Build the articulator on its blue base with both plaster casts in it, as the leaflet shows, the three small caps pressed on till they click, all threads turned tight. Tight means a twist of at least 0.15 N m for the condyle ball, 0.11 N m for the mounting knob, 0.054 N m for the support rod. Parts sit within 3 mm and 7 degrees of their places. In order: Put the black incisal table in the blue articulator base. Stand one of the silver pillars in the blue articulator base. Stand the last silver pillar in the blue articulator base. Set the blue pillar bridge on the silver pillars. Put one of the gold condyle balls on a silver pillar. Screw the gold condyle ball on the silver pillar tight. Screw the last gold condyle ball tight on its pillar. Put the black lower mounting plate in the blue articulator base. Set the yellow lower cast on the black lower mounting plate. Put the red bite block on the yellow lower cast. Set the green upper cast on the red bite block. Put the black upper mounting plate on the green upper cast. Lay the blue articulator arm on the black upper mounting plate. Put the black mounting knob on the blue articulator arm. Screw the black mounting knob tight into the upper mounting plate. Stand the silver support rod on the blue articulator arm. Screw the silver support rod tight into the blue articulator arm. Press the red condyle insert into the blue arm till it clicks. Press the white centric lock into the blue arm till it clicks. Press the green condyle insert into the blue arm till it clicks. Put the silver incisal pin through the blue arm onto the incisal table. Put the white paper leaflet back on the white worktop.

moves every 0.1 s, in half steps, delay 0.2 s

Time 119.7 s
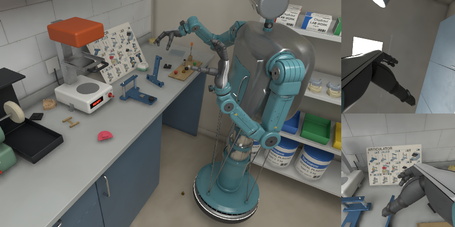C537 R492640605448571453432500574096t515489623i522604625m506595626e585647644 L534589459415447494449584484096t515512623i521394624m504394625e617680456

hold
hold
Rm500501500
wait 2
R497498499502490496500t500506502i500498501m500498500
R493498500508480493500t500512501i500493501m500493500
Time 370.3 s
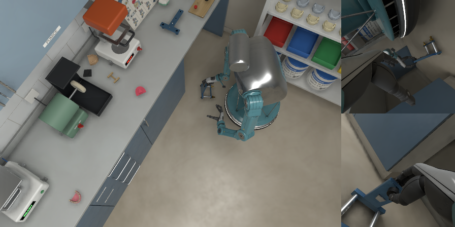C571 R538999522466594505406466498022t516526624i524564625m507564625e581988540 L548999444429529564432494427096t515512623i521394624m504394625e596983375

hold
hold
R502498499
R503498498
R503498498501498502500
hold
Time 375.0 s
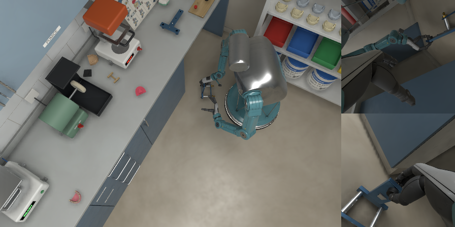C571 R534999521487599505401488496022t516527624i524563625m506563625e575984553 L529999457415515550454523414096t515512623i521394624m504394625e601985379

L415328484559464495500e537506531
L424322457562466495500e540506531
L438318431563468497500e544504533
R500496500 L455322410562470500500e544502533
L477330396560474504500e544498533
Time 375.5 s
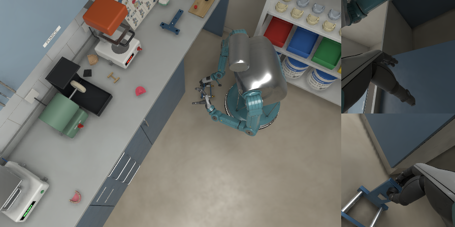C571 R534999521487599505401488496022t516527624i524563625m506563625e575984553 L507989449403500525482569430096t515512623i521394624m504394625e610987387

L496340388557478506500e542496535
L514352387552482509500e542496535
L530368394544484512500e538496532
L541386406538488513500e534494530
Rt501522493 L544400421530492513500e530494528
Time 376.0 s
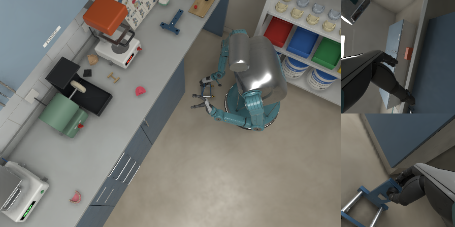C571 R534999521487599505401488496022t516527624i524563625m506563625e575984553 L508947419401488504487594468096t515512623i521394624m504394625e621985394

L545418437525494512500e524494525
L540436452519494511500
L531454467513496508500
L520470480508498504500
L511486491504498502500
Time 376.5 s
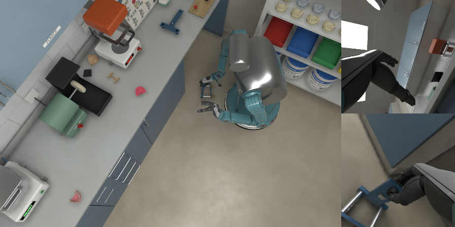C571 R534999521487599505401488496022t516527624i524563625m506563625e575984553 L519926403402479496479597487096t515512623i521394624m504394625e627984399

hold
hold
hold
R499492498494500499500
R499488498489500498500
R497482495
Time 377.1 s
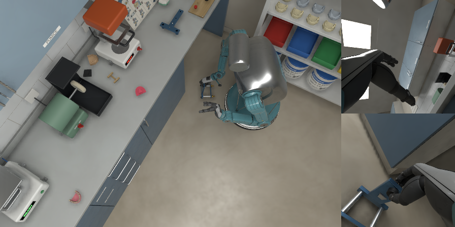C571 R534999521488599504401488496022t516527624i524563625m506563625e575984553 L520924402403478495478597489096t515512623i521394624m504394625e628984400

R498476489497498499500
R496468486499498498500
R493462483
R492454477499498498500t502522493
R492448469e489482527
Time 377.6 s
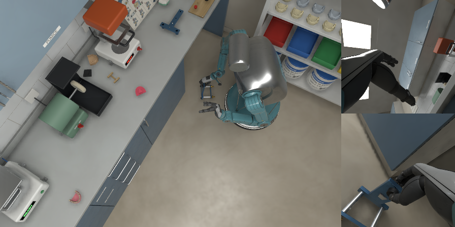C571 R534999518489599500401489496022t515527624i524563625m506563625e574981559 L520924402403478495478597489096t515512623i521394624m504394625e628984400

R489442469501498497500
R489440469501496497500
R491438468
R490438466499498498500
R489438464499496498500e481486515
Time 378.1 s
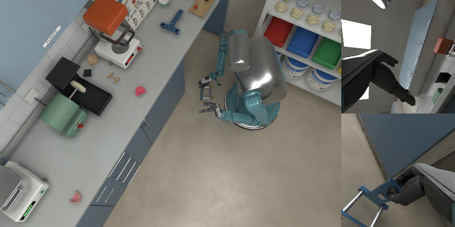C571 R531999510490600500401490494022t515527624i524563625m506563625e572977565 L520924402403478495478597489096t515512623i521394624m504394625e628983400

R488438467501496497500
R488436467
R490436466501498497500
R490438466498496497500
R488438467
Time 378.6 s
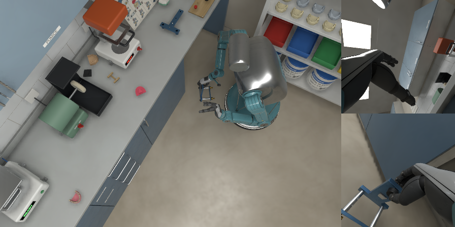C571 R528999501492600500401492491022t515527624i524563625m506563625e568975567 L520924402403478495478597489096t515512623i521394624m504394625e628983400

R489440469501498497500e477496498
R490444471501498497500e475498495
R493452476
R493458478499498498500
R495464482
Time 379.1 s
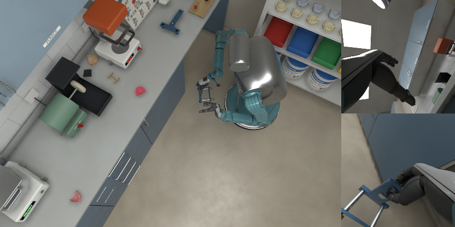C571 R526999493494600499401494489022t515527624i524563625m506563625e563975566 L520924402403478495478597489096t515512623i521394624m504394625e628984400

R496470486500498500500
R498480489
R497486495
hold
R499492498
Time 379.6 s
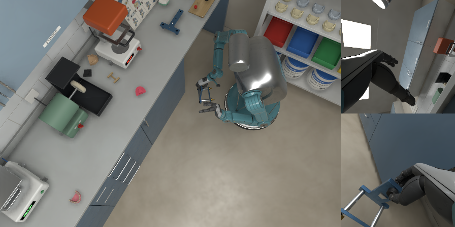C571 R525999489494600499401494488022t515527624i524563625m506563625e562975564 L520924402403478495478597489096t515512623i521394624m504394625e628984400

hold
hold
hold
hold
hold
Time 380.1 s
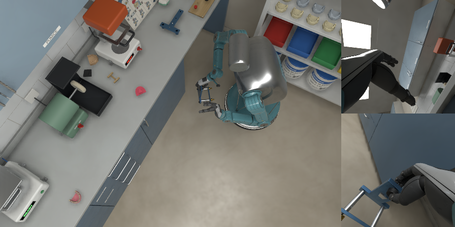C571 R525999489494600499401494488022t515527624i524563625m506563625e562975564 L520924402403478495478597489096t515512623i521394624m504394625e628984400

hold
R500490500 L500496500
R500484500e512492499 L502490499e498492501
R500476500e525488498 L503482501501500502500e499484503
R500470500e528482496 L504474499e500478500
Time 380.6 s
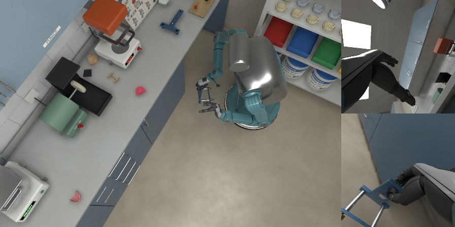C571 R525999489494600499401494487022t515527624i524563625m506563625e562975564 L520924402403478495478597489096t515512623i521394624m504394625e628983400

R500466500e524476496 L502470499e497476499
R500460500e524470496 L502464499498500501500e497470499
R500452500e526464495 L503458501e497466499
R502446499500500500500i498491497e526462495 L503452501e496464501
R502442499e524462496 L500448500e493466500
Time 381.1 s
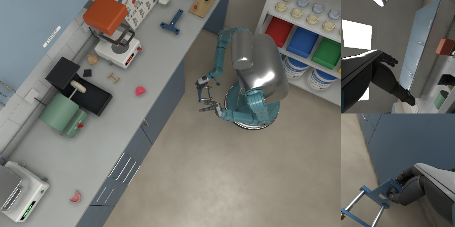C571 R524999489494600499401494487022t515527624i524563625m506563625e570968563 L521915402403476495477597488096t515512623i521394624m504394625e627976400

R500446500e521462496 L500452500e494464499
R500450500t502523493e518460495 L503456501e497462499
R500450500i499490497e517460496 L503456501e498462501
R502452499e514460496 L500456500e497462499
R500452500e514460496 L500458500e497462499
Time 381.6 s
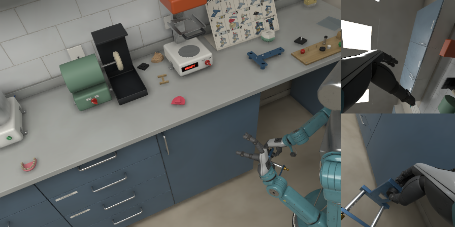C545 R597851501495600503414494550021t516527624i523564625m506563625e682794528 L542739434420476555475597505096t515512623i521394624m504394625e624803368

R500456500t502522493e508460488 L501460498e500462500
R500454500t501521493i499490497e508460488 L501460498e500462500
R500454500m500493497e508460488 L500460500e500462500
R501452498i499491497e508460488 L502458501e499460502
R500454500e506460489 L501458498e500460500
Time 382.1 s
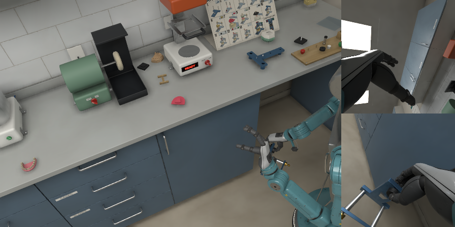C545 R597839501495600503414494550022t516527624i523564625m506563625e684783524 L542727434420476555475597505096t515512623i521394624m504394625e623792368

R500454500e506460489 L501460498e500460500
R500452500t501520494e506460489 L500458500e500460500
R501452498e506458489 L500458500e499460502
R500454500e506458489 L501460498e500458500
R500456500e506458489 L501462498e503458499
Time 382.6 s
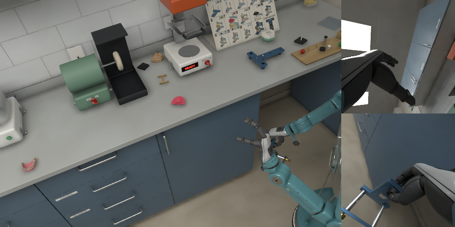C545 R597828501495600503414494550022t515527624i523564625m507564625e686773521 L542716434420476555475597505096t515512623i521394624m504394625e623782369

R500450500e506458489 L500456500e500458500
R501450498e506458489 L500456500e500458500
R501450498e506458489 L500456500e500458500
R500454500e506458489 L503458499e502458501
R500454500e503458491 L500460500e503458499
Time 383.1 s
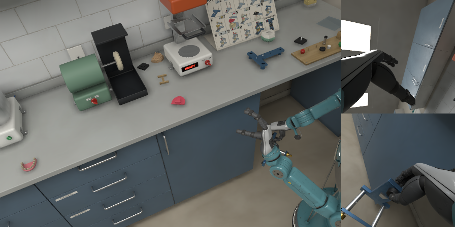C545 R597817501495600503414494550022t515527625i523564625m507564625e688762518 L542705434420476555475597505096t515512623i521394624m504394625e623770369

R500452500e505458491 L500460500e500458500
R501454498e506460489 L500458500e500458500
R501454498e504460489 L501458498e500458500
R500454500e503460491 L501460498e503458499
R500452500e503460491 L500460500e501458498
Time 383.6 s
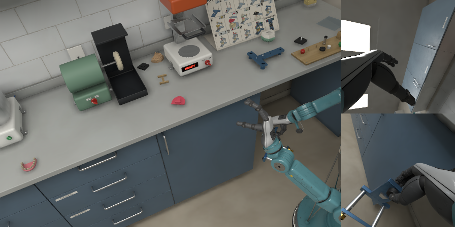C545 R597806501495600503414494550022t515527625i523564625m507564625e689751514 L542693434420476555475597505096t515512623i521394624m504394625e623759369

R501454498e503460491 L500460500e500458500
R501454498e503460491 L500458500e500458500
R502454501e503460491 L500460500e502458501
R502452501e503460491 L500460500e503458499
R500452500i500491498e504460489 L503458499e503458499
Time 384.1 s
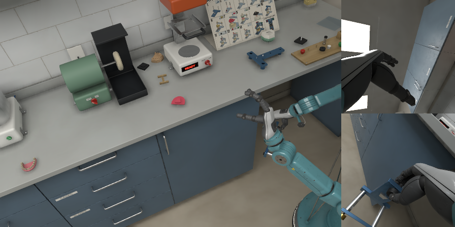C545 R597794501495600503414494550022t515527625i523564625m507564625e690740512 L541682434420476555475597505096t515512623i521394624m504394625e623747369

R500454500e502460488 L503458499e501458498
R501456498e502460488 L500460500e500458500
R500456500t501519494i499492497e502460488 L498460499e500458500
R500452500t501518495m499494498e502462488 L500458500501500498500e502458501
R501454498t501517495i499493498e503462486 L500460500e503458499
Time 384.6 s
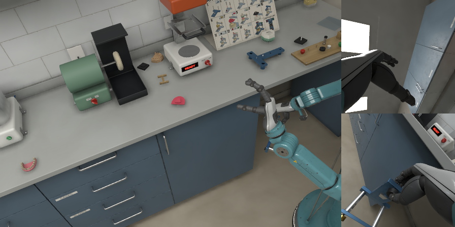C545 R597784501495600503414494550022t515527625i524564625m507564625e692729508 L541671434420476555475597505096t515512623i521394624m504394625e624735369

R501460498t501518495e502462484 L500466500e503458499
R500466500499500497500e502462484 L500472500e505458498
R500472500e501472485 L500478500e505468498
R501480498e502486488 L500484500e503482499
R503486499t502517495e503496491 L500492500498500499500e500492500
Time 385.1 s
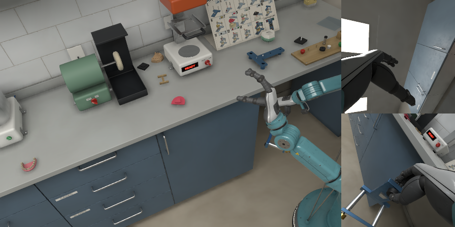C545 R597774501496600503414495550022t515527625i524564625m506564625e692720504 L541662435419477554475597505096t515512623i521394624m504394625e625725368

Rt502516495i499493498e503500492
Rm499494498
hold
Rt501517495 L501498498
Rt501518495i499492498
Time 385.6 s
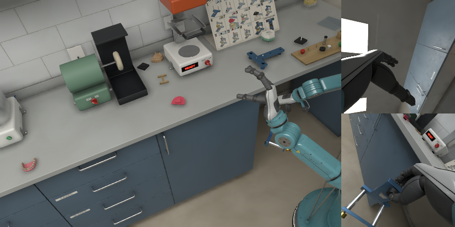C545 R598773501496600503414495550022t516527625i524564625m506564625e693720502 L541661435419478555476597504096t515512623i521394624m504394625e625724368

hold
Ri499492497m500493497
Rt501517495
R500494500t501516495
Rt501518494i499491497
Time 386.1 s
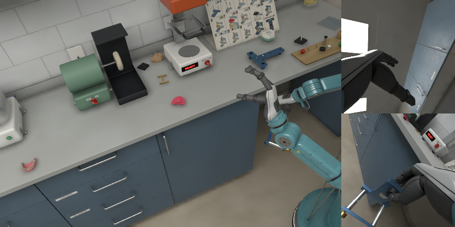C545 R598773501496600503414495550022t516527625i524564625m506564625e693720502 L541661435419478555476597504096t515512623i521394624m504394625e625723368

R498488499t501520494m499492497e500498494 L501492498
R498476499t502521493i499490497e503490480 L503480499e500484500
R500462500e505478474 L503468499e500468500
R501450498e505468474 L503456499e499460502
R501442498e504464476 L501448498e497458503
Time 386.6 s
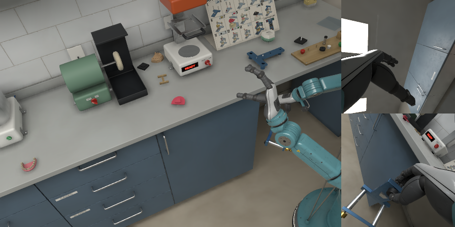C545 R597770501496600502414495550022t515527624i524564625m506564625e693717498 L541658435419477555476597504096t515512623i521394624m504394625e625720368

R500444500e503464480 L501450498e497458503
R500450500e502464484 L500456500e497458501
R501454498e502462484 L500458500e500458500
R501454498e501460485 L501458498e500456500
R500454500t501520494e500460487 L501460498e501456498
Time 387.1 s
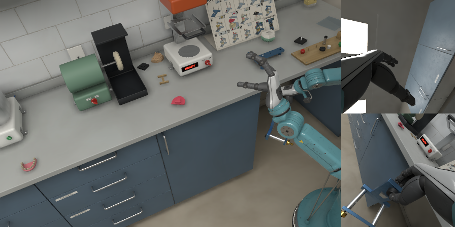C545 R597757501496600502414495550022t516528624i524564625m506564625e694708493 L541645435419478555476597504096t515512623i521394624m504394625e624709369

R500454500e500460487 L502462501e500458500
R500454500e501462485 L500460500e500458500
R500456500e501462485 L500460500e500458500
R501454498i499491497e501462485 L501460498e500458500
R501454498e499462485 L501460498e502458501
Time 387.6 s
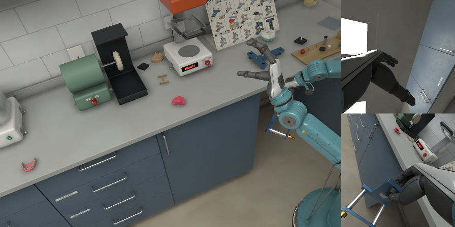C545 R597746501496600503414495550022t515527624i524564625m506564625e694697489 L541634435419477555476597504096t515512623i521394624m504394625e624697368

R500456500t502519494e500462483 L501462498e502458501
R501468498e498462480 L500472500e505460498
R501480498e498476480 L500486500e503474497
Re498492487
R500494500
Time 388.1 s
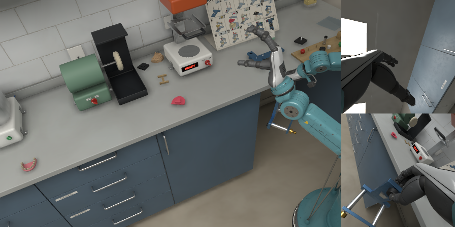C545 R598737501496600502414495550022t515527624i524564625m506564625e694687484 L541625435419477555476597504096t515512623i521394624m504394625e625687368

hold
hold
hold
hold
hold
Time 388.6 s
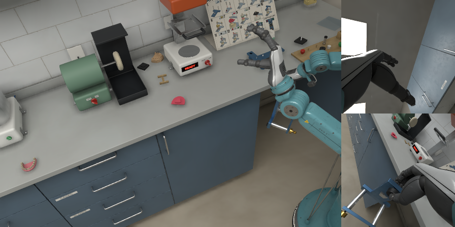C545 R597737501496600503414495550022t515527624i524564625m506564625e694688483 L541625435419478555476597504096t515512623i521394624m504394625e625687368

hold
hold
hold
R500488500
R500484500500498500500e502498520
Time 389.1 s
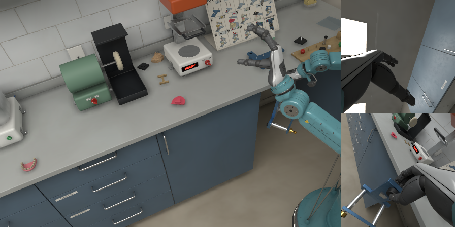C545 R597737501496600503414495550022t515527624i524564625m506564625e694688483 L541625435419478555476597504096t515512623i521394624m504394625e625687368

R498474499500494500500e504494537
R498464499500492500500t501519494e504492544
R499454497498490499500e502492537
R499446497498488499500
R499436497500484500500
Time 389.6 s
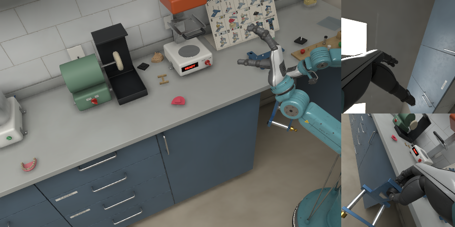C545 R597732501495600503411495546022t515527624i524564625m506564625e694686491 L541625435419478555476597504096t515512623i521394624m504394625e625687368

R498430499501482498500
R497426501499482497500
R496424499498482499500
R496424499500482500500t501520494
R496426499501482498500
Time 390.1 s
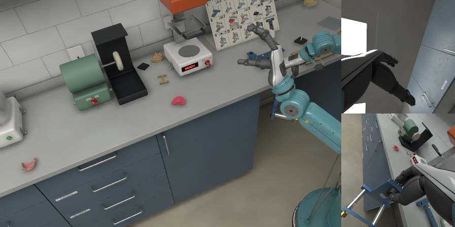C545 R597715500496600502405496532022t515527624i524564625m506564625e692684499 L541625435419477555476597504096t515512623i521394624m504394625e625687368

R498434499499484497500
R498442499498486499500
R498450499498490499500
R498460499500492500500
R501472498500494500500t502519494
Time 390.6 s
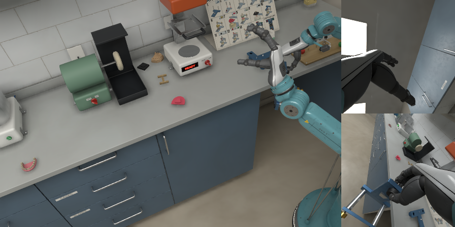C545 R596699500496600501402496517022t515527624i524564625m506564625e687680505 L541625435419478555476597504096t515512623i521394624m504394625e625687368

R500482500
R500488500
Rt502520494
hold
hold
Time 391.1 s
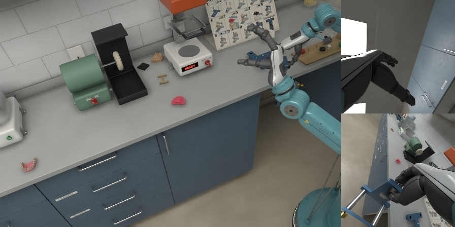C545 R596694500496600501401496514022t515527624i524564625m506564625e686679507 L541625435419478555476597504096t515512623i521394624m504394625e625687368

hold
hold
hold
hold
hold
